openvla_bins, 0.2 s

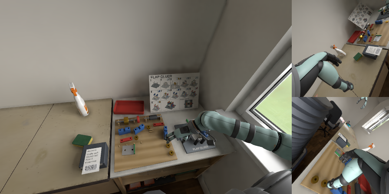R 151 229 564, -13 74 66, -99 -9 -10, 68, tips 13 -1 104, 18 79 105, 4 79 105. L -479 155 218, -4 75 66, -14 65 -75, 64, tips 13 -1 104, 17 -78 106, 3 -77 105. Base. Head -22 36. Camera 1398, 4 -75 -66

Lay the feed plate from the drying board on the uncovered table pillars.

95 135 137 132 87 87 215 128 128 128 128 128 128 128 128 128 128 128 128 128 128 128 202 128 128 128 128 128 128 128 128 128 128 128 128 128 128
